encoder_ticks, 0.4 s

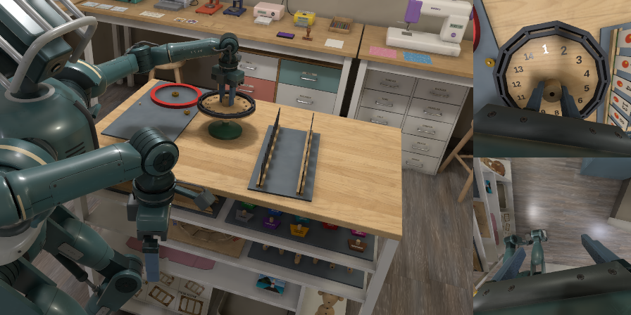R joints -7 119 26 116 -56 91 -145, 343 -337 254, 0 0 -100, 0 -100 0, 110. L joints 81 66 -66 68 -99 102 52, 488 525 129, 2 -1 -100, 79 -62 2, 31. Torso joints 313. Base. Camera 424 -905 835, 7 83 -55, 100 -3 7
1968,3406,2338,3369,1406,3086,398,110,2968,2803,1295,2823,921,3205,2638,31,313,0,0,2048

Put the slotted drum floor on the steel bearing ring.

1969,3405,2338,3369,1405,3087,398,110,2961,2805,1294,2825,923,3197,2639,1,313,0,0,2048
